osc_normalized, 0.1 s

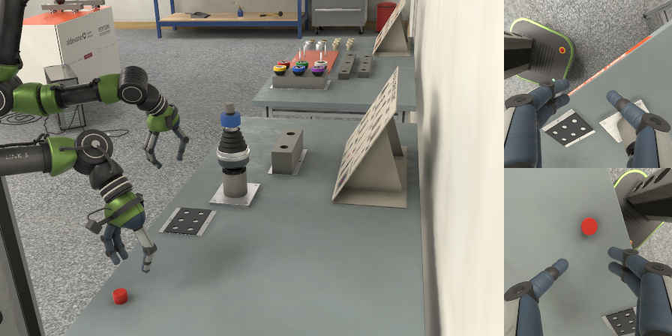R 211 -251 77, 0 0 -100, -65 76 0, 54, tips 0 -36 145, 12 35 147, -12 36 147. L 343 191 102, 0 0 -100, 95 31 0, 50, tips 0 35 146, 12 -33 147, -12 -33 147. Base. Camera 224 -1252 706, 22 88 -41, 96 -26 -5

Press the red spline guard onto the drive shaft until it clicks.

[-0.034, -0.023, -0.013, 0.000, 0.001, -0.012, 0.13, 0.000, 0.000, 0.000, 0.000, 0.000, 0.000, 0.000, 0.000, 0.000, -0.002, 0.001, 0.001, 0.000, 0.000, 0.000, 0.20, 0.000, 0.000, 0.000, 0.000, 0.000, 0.000, 0.000, 0.000, 0.000, 0.000, 0.000, 0.000]
